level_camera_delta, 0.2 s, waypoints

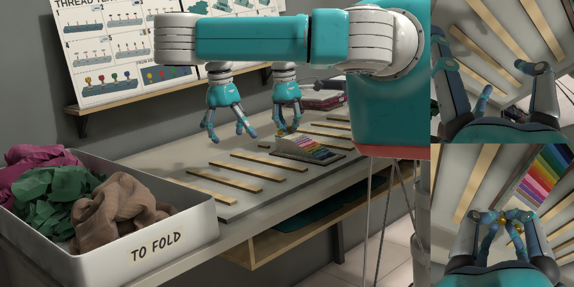R 156 373 1394, 0 100 1, -86 1 -50, 20, tips 0 -17 123, 17 0 123, 0 17 123, -17 0 123. L -13 331 1232, 0 100 1, 77 -1 64, 57, tips 0 35 124, 97 0 108, 0 -36 123, -95 0 110. Base. Camera 456, -4 27 96, 99 13 0

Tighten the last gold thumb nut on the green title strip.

R500499500500442500499t500501500i500500500m500500500r500500500 L500500500500500500501t500501499i500500500m500499500r499500499 B500500500
